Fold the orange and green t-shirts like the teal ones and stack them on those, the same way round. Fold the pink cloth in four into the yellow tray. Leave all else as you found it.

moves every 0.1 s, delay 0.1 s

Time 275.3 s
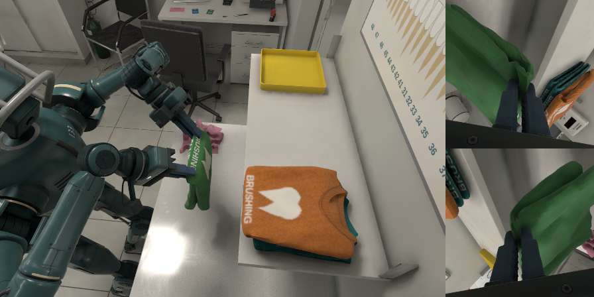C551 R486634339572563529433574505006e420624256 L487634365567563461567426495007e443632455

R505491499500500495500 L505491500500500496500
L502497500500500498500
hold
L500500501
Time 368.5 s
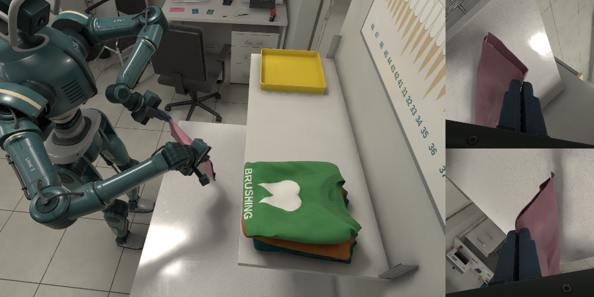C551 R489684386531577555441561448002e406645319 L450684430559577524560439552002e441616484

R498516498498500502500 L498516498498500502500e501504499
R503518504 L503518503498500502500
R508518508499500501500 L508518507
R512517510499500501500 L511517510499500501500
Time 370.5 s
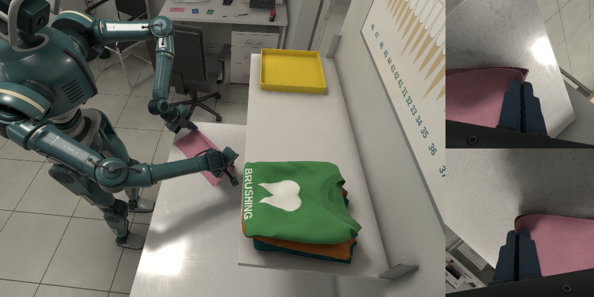C551 R512719405528580553439557446002e426660353 L473718449556580521561442554002e444633501

R508508507 L508508507
R505505504 L505505504
hold
hold
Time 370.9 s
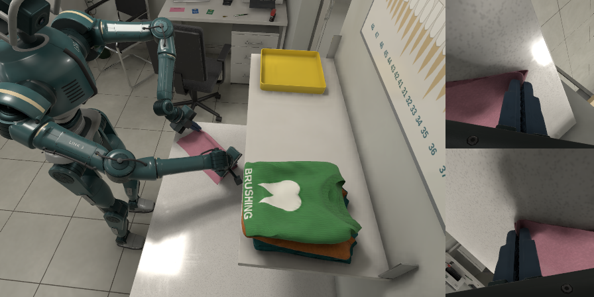C551 R515723408528580553439557446002e429661360 L476722452556580521561443554002e443635502

hold
R501499501498500502510 L500499501499500503510
R501497501496500505520 L501496501496500505520
R502495502495500506500 L502494501495500506500
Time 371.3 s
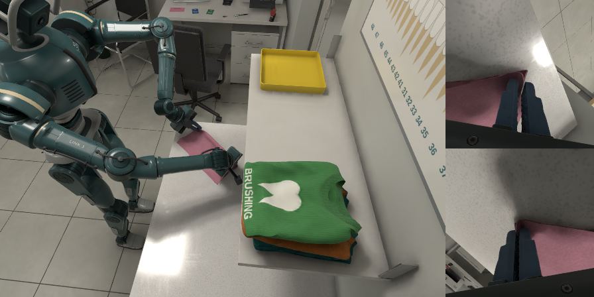C551 R515722408527582551438555445007e429660361 L476722452554582520563445555011e443635503

R502493502494500507515 L502492502494500507512
R503485502494500507500 L502485502494500507500
R503478503494501507504 L503478502494500507504
R501478502495502507500 L502478501494502507500
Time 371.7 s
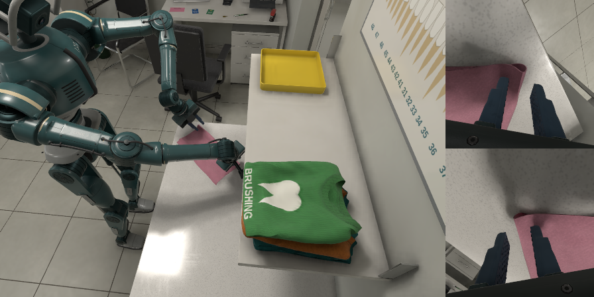C551 R516718409519588544433544441031e433654371 L477717453546588513568456559031e442631510

R499482500496504507500 L501483499494505506500
R495486497498507506500 L501488498496508505500
R491489494499509505505 L501491497497510504504e497492508
R483492488499511505500 L501492495497511504500
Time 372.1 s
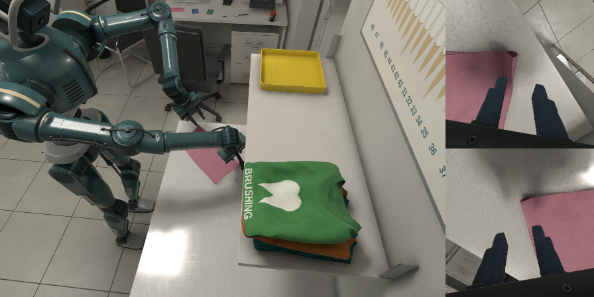C551 R515710409514591539425535444035e435648376 L477710453540592503576466556035e440627517

R477491487499513506503 L500492494496513504503
R469491485500514507500 L500493494496514505500
R464491483500514507503 L500493492496515505503
R460493480500515507500 L500494490495516505500
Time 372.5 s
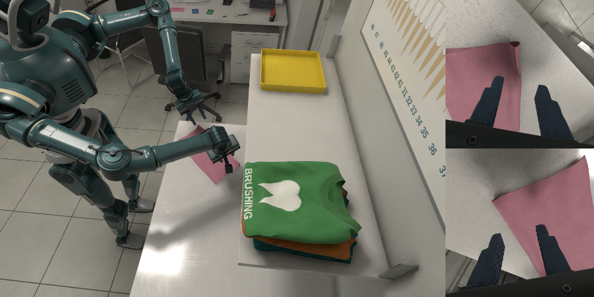C551 R507707404513592536414529457039e431648355 L477707451534594492585472544039e439624521

R457494481500515507503 L499495489495516505503
R458496484499516508500 L498497490495517505500
R460497487499516508500 L497498489495517506500
R465498492501517507500 L497499489496518506500
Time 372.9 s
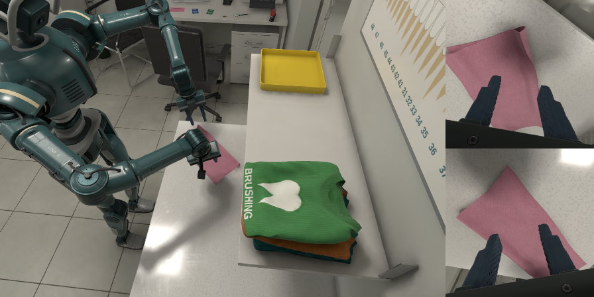C551 R488705396512594532404519480045e421646336 L477705446523595477596482521045e438625523

R470499496502517505503 L497499488497518505503
R473500499503517503500 L496500487498518504500
R474501500504518502500 L496501486498519504500
R475501500504518502500 L496501484498519504500
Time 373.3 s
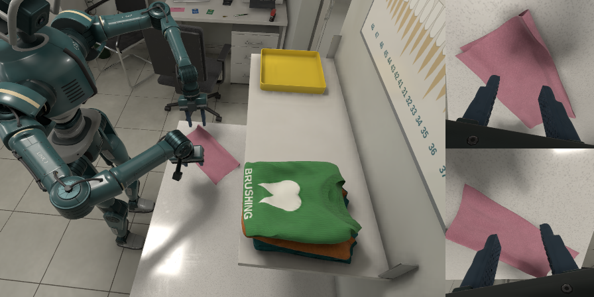C551 R477704394513594531401514502048e413645326 L476704441511595470599488500048e438629522

R476501500503518502503 L496501483498519504503
R477501500503517502500 L496501482498518504500
R478501500504517502500 L497502482498518503500
R479502500504517502500 L496503481499517503500
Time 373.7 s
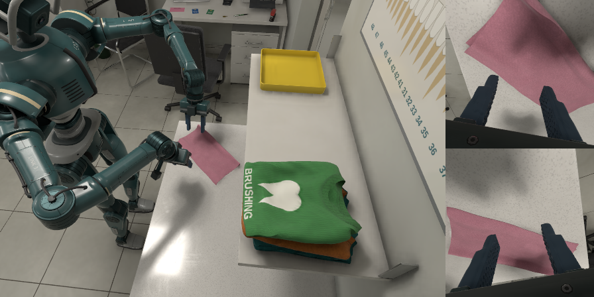C551 R466705394520593532405510531051e406645320 L474705433495594466595494471051e440633517

R481503501503516502503 L496502480499517503503
R482503500503515501500 L496503480499516503500
R483504500503515501500e489500493 L496504481498515503500
R484504500502514502500e492500495 L496505481499515503500
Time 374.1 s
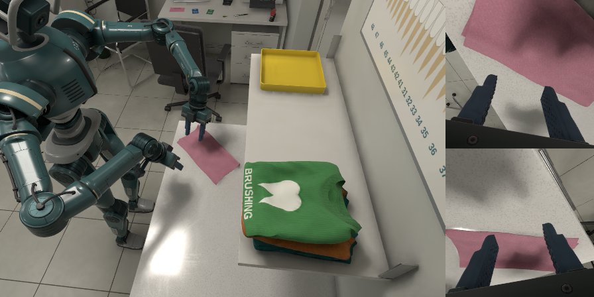C551 R457706394526591531415506552054e400646316 L473706425483593467586497449054e443638507

R486504500502513502500e493501496 L496504481499514503500
R488505500502513501500e493502496 L497504482499513503500
R489506500502512501503 L497505484499511502503
R490505501502510501500 L498504485499510502500
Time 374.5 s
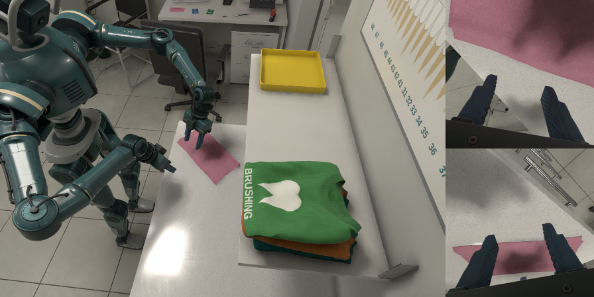C551 R452708394530591529426503568054e397646314 L471708417473591470574499433054e443642496

R491504501502509501500 L497505486499509502500
R494503500502506500500 L498503490499507501500
hold
hold
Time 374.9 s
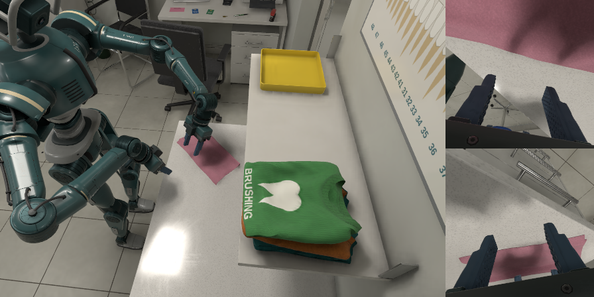C551 R449709394532590528434500575057e395647313 L470709413468590472566500425057e443644487

hold
hold
R500500500
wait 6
B501501500
B506506500
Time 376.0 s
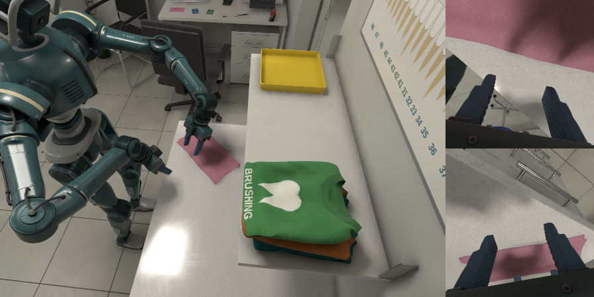C551 R449709394532590528434500575057e395647313 L470709413468591472566500425057e443644487

R500500501 B514514500
R501500502499500501500 L501501501 B522523500
B527528500
B528529500
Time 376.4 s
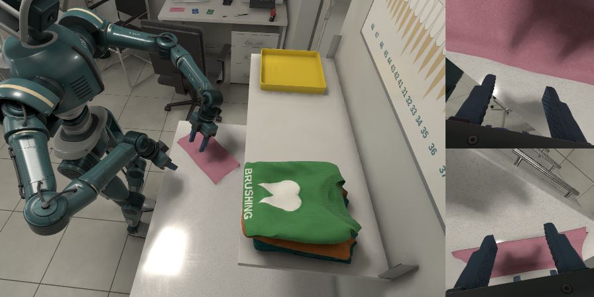C551 R454709398532590528434500575057e400647318 L475709417468591472566500425057e448644491

B526526500
B520520500
B511512500
R499500499
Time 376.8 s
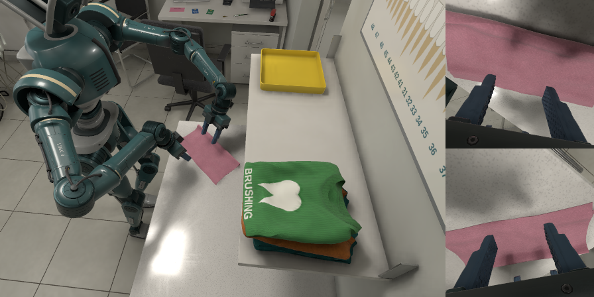C551 R466709410531591528434500575057e412647328 L488709429468590472566500425057e459644502

hold
hold
hold
hold
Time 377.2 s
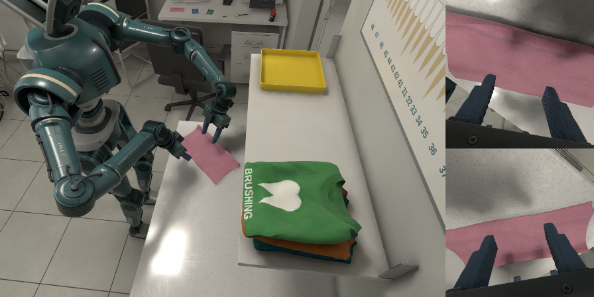C551 R466709410532591528434500575057e413647329 L488709428468591472566500425057e460644503

hold
hold
R506501502 L503502498
R512502504500501499497 L506504497500501500497
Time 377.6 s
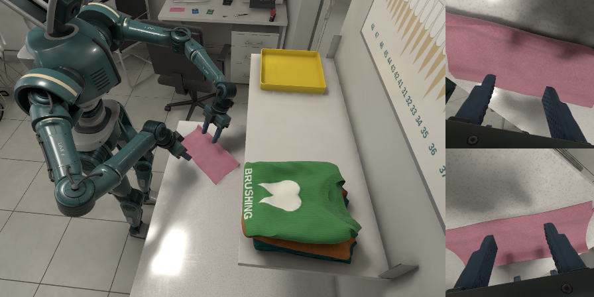C551 R466709410532591528434500575057e413647329 L488709429468591472566500425057e460644503

R516504505501501499500 L508507496
R517506505501501499500 L509508496501501499496
R518508507501501499500 L509509496
R517510507501501499497 L508510497501501499500
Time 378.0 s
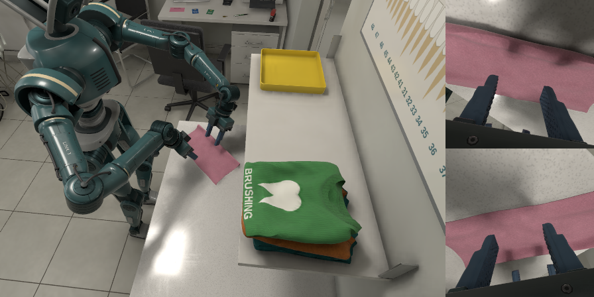C551 R472711412533590528435500576054e416649331 L491712427468591473565500424051e459646497

R515512506501501499500 L507511499
R513513506501501499500 L505511500
R510513506 L504511501
R508513505500501499497 L503511501500501500497
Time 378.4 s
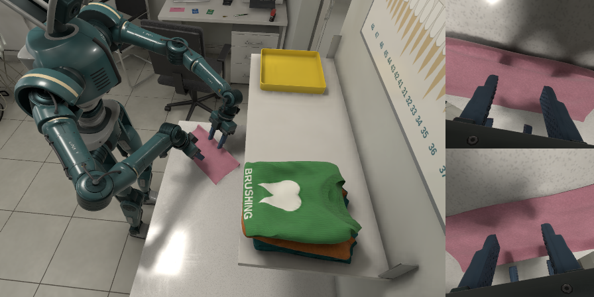C551 R479716415534589529436500577051e421652335 L494716427468591474564500423051e457649491

R505513504 L503511502
R503512503 L502509502
R502507502
hold
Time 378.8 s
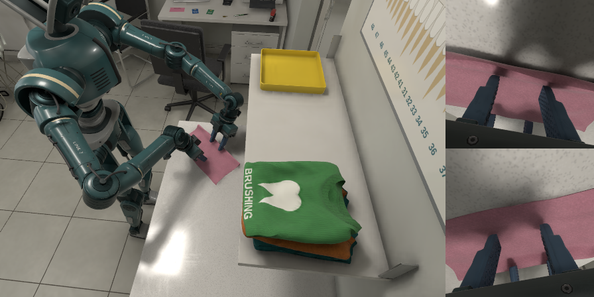C551 R481721417535589528436500577048e422655338 L495721427468591474563500423048e455651487

R500500500 L500500500
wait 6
L499500500
hold
hold
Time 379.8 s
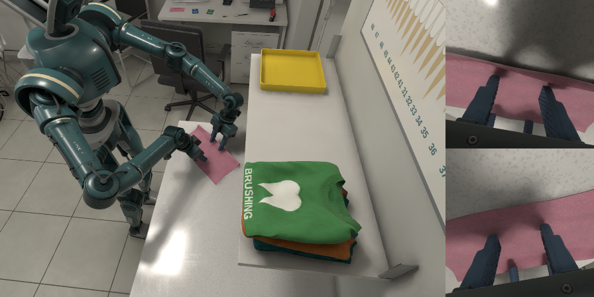C551 R481722417535589529436500577048e423656338 L495721427468591474564500423048e455651487

hold
R500502500 L500501500
R500503500 L500503500
R500505500 L500505500
R500506500 L500506500
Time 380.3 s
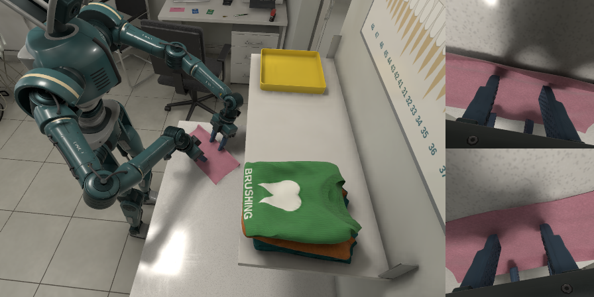C551 R481722417535589529436500577048e423656338 L495721427468591474564500423048e455652487

R500505500 L500505500
R500504500 L500504500
hold
hold
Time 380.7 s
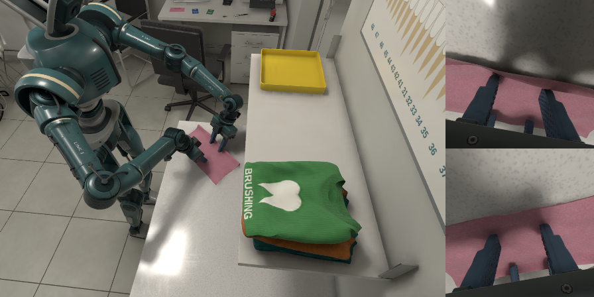C551 R481724417535589529436500577048e423657338 L495723427468591474564500423048e455653486

R500503500500500500495 L500501500500500500495
hold
hold
hold
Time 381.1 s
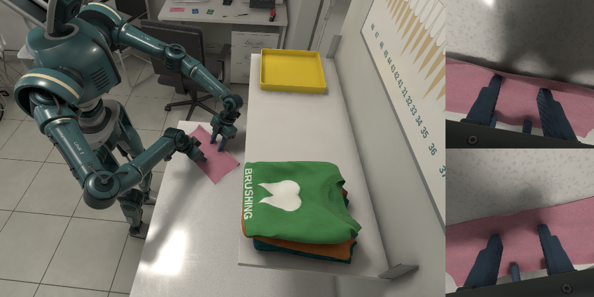C551 R481724417536589529436500577043e422657338 L495723427468591474564500423043e455653486

R500503499500500501500
hold
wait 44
R500503499500500500495 L500501500500500500494
hold
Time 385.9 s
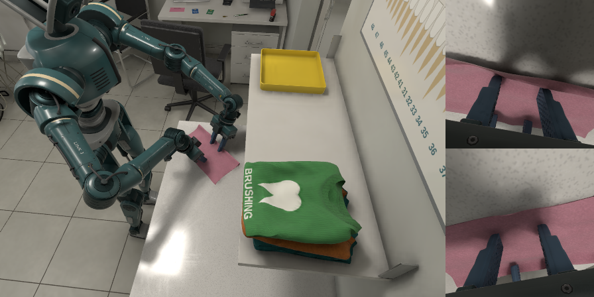C551 R481724417535589529436500577043e422657338 L495723427468591474564500423043e455653486

hold
R500503500499500501497
hold
hold
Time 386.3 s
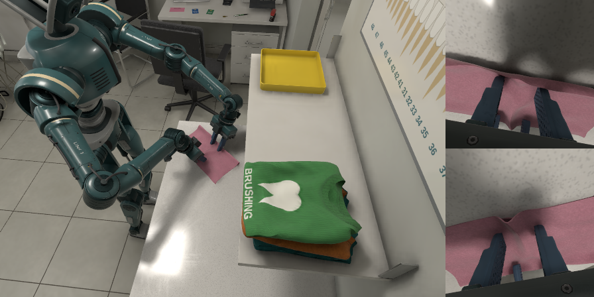C551 R481724417535589529436500577036e422657338 L495723427469591474564500423037e455653486

R499503499500501500497 L501501500501500500495
hold
R500503499500500501497
L500501500
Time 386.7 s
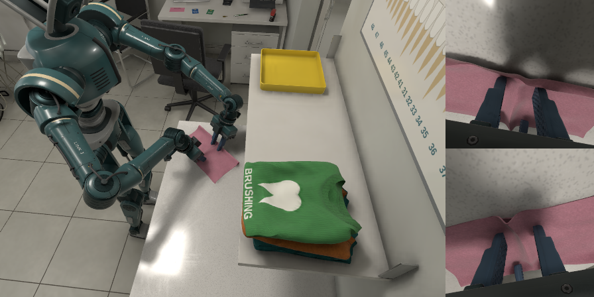C551 R481724417536589529436500577033e422657338 L495723427469591474564500423032e454653485

hold
hold
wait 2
R500503499500500500503
hold
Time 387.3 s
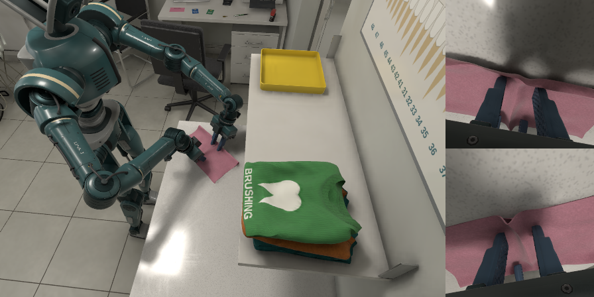C551 R481724417535589529436500577030e423657338 L495723427469591474564500423033e454653486

hold
R499503499499500500497
hold
hold
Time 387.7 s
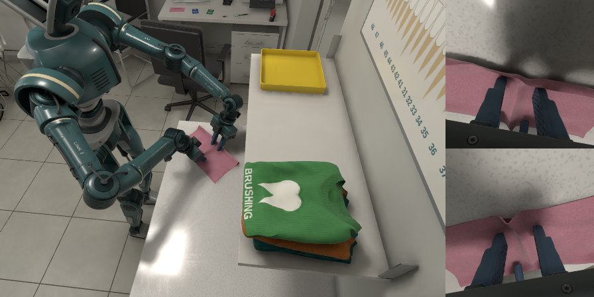C551 R481724417536589529436500577030e422657338 L495723427469591474564500423033e454653486

R500503499500500501500
hold
hold
R499503499500501501503
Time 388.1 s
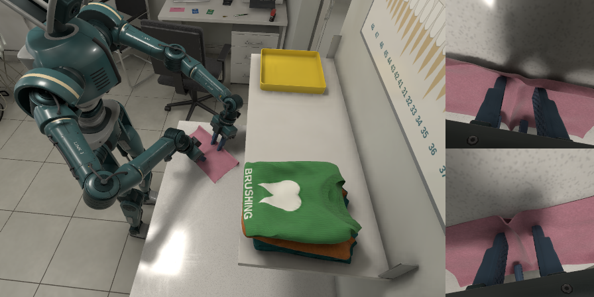C551 R481724417535589529436500577030e422657338 L495723427469591474564500423033e454653486

hold
R499503500500500500497
hold
hold
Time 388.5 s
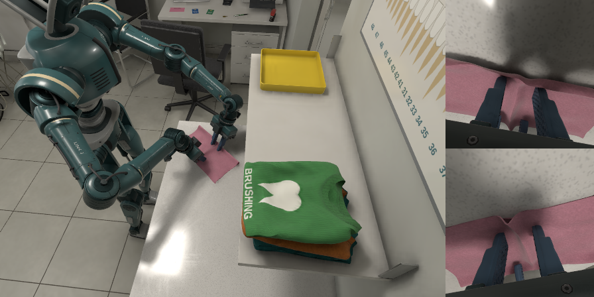C551 R481724417536589530436500577030e422657338 L495723427469591474564500423033e454653486

R500503499
hold
hold
R500503499499500501503
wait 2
R499503500500501501497
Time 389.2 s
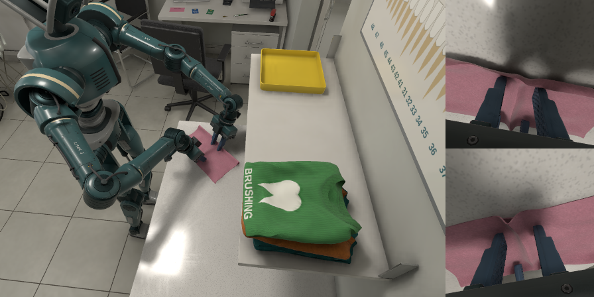C551 R481724417535589529436500577033e422657338 L495723427469591474564500423033e454653486

hold
R499503500500500500500
hold
hold
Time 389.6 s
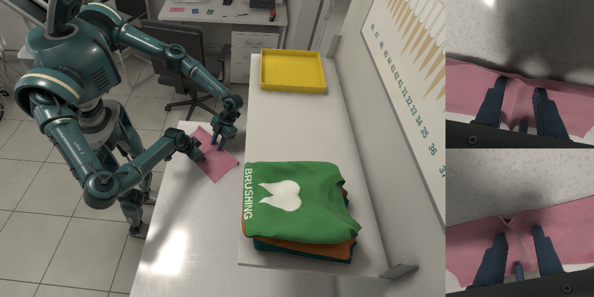C551 R481724417535589529437500577030e422657338 L495723427469591474564500423032e454653486

hold
R500503499500500501503
hold
R500503499500500501497
hold
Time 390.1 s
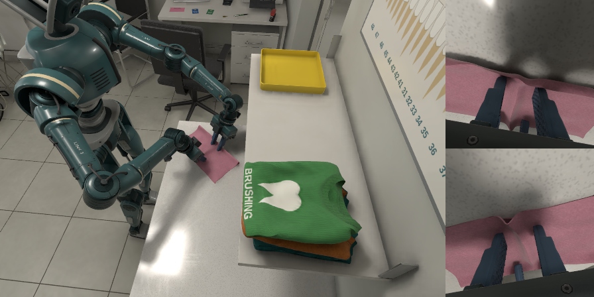C551 R481724417535589530436500577033e422657338 L495723427469591474564500423033e454653486

hold
R499503500
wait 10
R499503500499500500497 L500501500500500500494
hold
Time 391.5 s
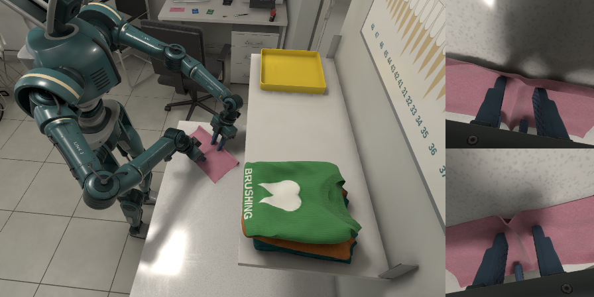C551 R481724417535589530436500577031e422657338 L495723427469591474564500423032e454653486

R500503499500500501497
R500503499
hold
hold
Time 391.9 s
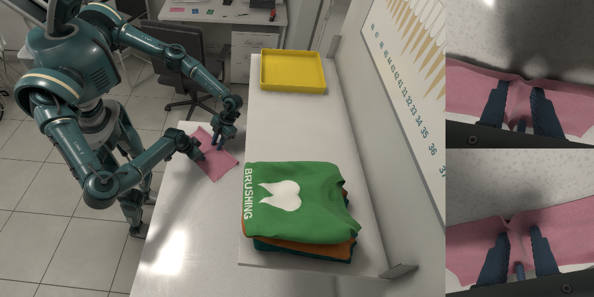C551 R481724417535589530436500577025e422657338 L495723427469591474564500423027e455653486

R500503499499501500497 L500501500500500500495
hold
R499503499500500501497
hold
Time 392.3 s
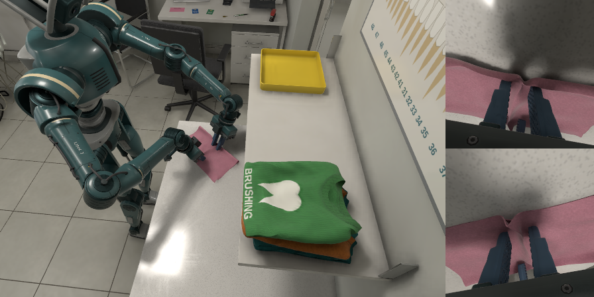C551 R481724417536589529436500577022e422657338 L495723427469591474564500423022e455653486

R500503499
hold
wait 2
R500503499499500500503
hold
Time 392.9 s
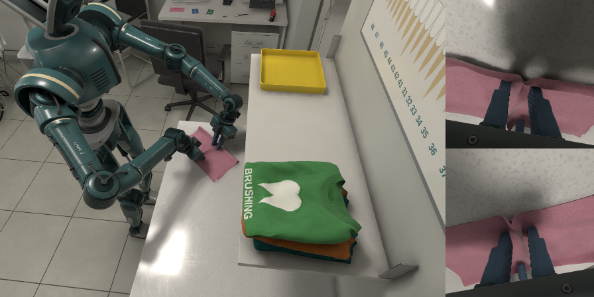C551 R481724417535589529436500577020e422657338 L495723427469591474564500423022e455653486

hold
R499503500500500501497
hold
R499503499500500500490
R500503499e501498500
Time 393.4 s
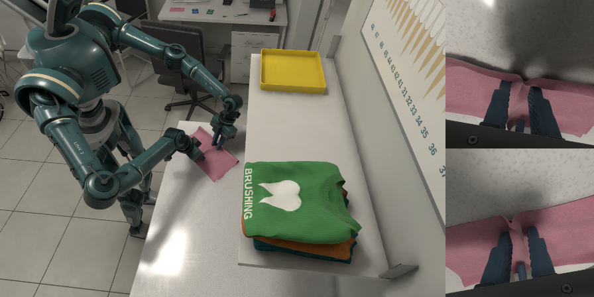C551 R481724417535589529436500577020e422657338 L495723427469591474564500423022e455653486

R500503499500501501509
hold
hold
hold
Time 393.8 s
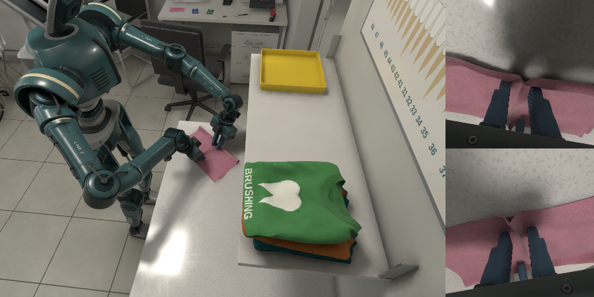C551 R481724417535589529436500577021e423656338 L495723427469591474564500423022e455653486

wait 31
R500503499499500500495 L500501500500500500494
hold
hold
hold
